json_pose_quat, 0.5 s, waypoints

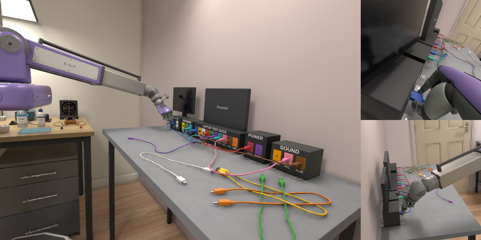R 780 277 55, 36 7 -93, 18 -98 0, 0, tips 16 35 122, 16 64 122, 7 33 70, -8 28 64, -17 31 56. Base. Camera 405 -894 248, 35 93 -14, 94 -34 5
{"arm": {"position": [0.780, 0.277, 0.055], "rotation": [0.018, -0.979, -0.088, -0.185], "gripper": 0.000, "thumb": [0.016, 0.035, 0.122], "index": [0.016, 0.064, 0.122], "middle": [0.007, 0.033, 0.070], "ring": [-0.008, 0.028, 0.064], "little": [-0.017, 0.031, 0.056]}, "base": [0.000, 0.000, 0.000]}

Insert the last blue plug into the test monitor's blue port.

{"arm": {"position": [0.777, 0.276, 0.054], "rotation": [0.020, -0.978, -0.094, -0.184], "thumb": [0.018, 0.037, 0.121], "index": [0.016, 0.060, 0.121], "middle": [0.007, 0.032, 0.070], "ring": [-0.008, 0.028, 0.063], "little": [-0.016, 0.031, 0.057]}}
